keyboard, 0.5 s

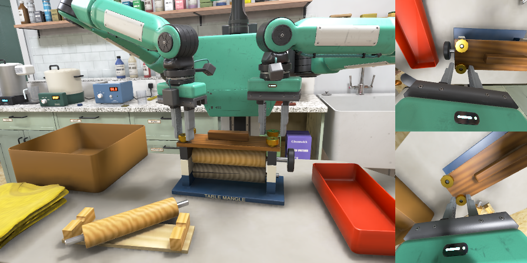R -42 187 612, 0 100 2, 79 1 -62, 25. L 168 185 607, 0 100 1, -91 0 41, 35. Base. Camera 334, -1 29 96, 100 5 0

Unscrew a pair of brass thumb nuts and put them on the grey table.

R> a1 q60 l1 x5 L> w1 e44 j1 x14
